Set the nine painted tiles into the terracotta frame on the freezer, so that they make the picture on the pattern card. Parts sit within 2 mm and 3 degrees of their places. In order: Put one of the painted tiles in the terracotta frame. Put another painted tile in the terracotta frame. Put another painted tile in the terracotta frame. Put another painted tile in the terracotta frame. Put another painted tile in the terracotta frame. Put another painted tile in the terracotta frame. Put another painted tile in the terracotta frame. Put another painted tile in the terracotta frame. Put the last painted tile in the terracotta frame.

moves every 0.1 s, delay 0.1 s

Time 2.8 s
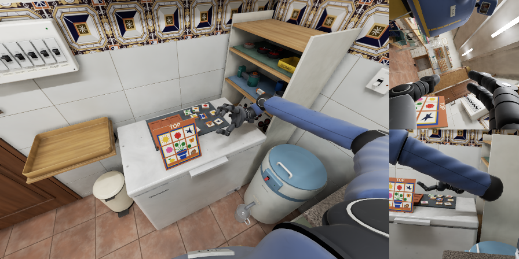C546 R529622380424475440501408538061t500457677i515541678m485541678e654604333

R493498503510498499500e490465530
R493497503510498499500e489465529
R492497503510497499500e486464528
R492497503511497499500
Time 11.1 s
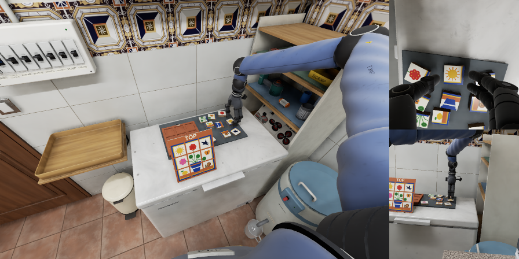C546 R563676447500600500540500408061t500457677i515541678m485541678e622541369

hold
R499506499
R498513499
R498516499
R498513499t500505500i500496500m500496500
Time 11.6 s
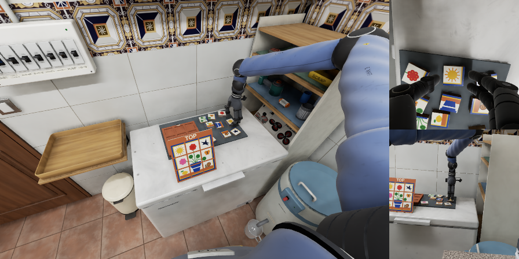C546 R563681448500600500540500408061t500457677i515541678m485541678e621543370

R499509498i500495500m500495500
R500504498t500505500i500495500m500495500
R500501499i500498500m500498500
Rt500505498i500496499m500496499
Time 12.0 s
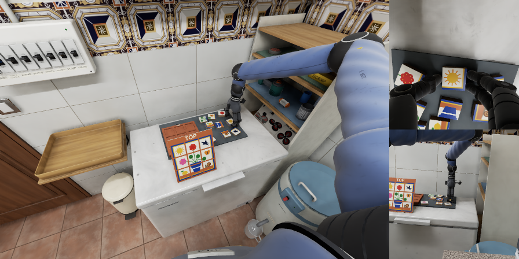C546 R563684447500600500540500408053t500462677i515537678m485537678e620545370

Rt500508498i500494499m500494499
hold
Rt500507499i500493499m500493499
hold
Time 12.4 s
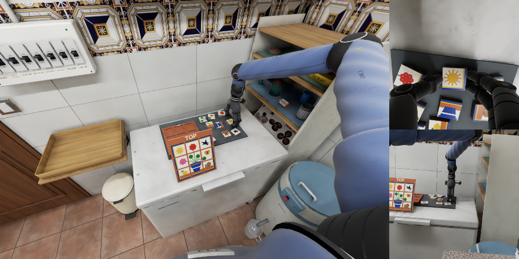C546 R563684448500600499540499408051t500464676i515537678m485537678e620545371

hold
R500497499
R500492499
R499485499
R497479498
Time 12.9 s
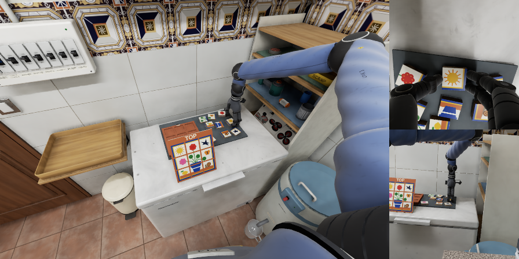C546 R562680447500600500540500408051t500463677i515536678m485536678e621544369

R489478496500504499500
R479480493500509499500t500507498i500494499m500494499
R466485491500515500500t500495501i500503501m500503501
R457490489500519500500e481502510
